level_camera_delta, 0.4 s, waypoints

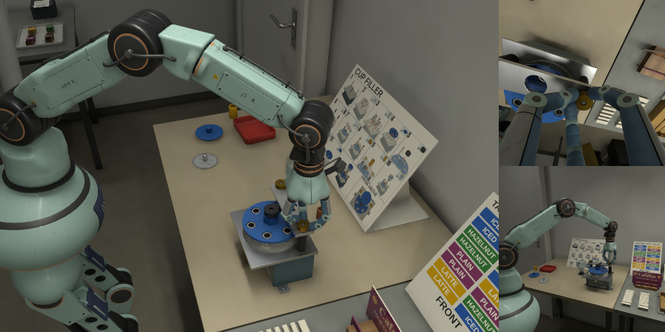R 108 747 743, 0 100 0, 8 0 -100, 16, tips 0 -13 144, 14 10 145, -15 -10 139. Base. Camera 1727, -1 62 78, 100 2 0

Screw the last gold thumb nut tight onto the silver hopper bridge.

R498499495500500500512t500492501i506498500m489514506 B500500499
